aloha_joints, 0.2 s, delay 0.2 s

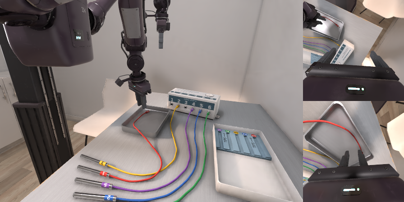R joints 102 12 -120 114 -50 -7 147, 365 25 87, 9 18 -98, -66 75 8, 27. L joints -29 140 42 110 -74 39 146, 450 245 344, 0 0 -100, 0 100 0, 110. Torso joints 759. Camera 436 -639 366, -4 93 -36, 100 4 1
[-0.506, 2.443, 0.732, 1.917, -1.290, 0.688, 2.550, 1.00, 1.774, 0.217, -2.103, 1.992, -0.879, -0.127, 2.564, 0.25, 0.759]

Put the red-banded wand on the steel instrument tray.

[-0.504, 2.443, 0.731, 1.916, -1.292, 0.688, 2.548, 1.00, 1.744, 0.564, -2.112, 2.193, -0.982, -0.156, 2.684, 0.25, 0.758]
